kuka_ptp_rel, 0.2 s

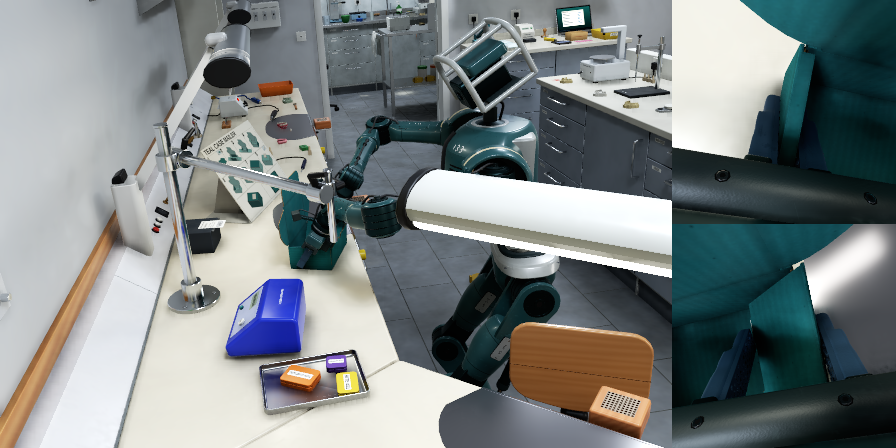R joints 91 26 -103 103 54 -75 97, 538 -81 922, 55 -6 -83, -19 -98 -5, 52. L joints 87 28 -102 94 55 -62 68, 575 77 897, 54 -9 -84, -18 -98 -1, 10. Torso joints 385. Base. Camera 300 1735 1715, 9 -92 -39, -99 -6 -8

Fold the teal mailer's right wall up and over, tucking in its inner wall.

R: PTP_REL {A1 -0.19, A2 -0.20, A3 -0.94, A4 -0.14, A5 -0.91, A6 -0.90, A7 -0.23}
R: GRIP(43.4)
L: GRIP(8.3)
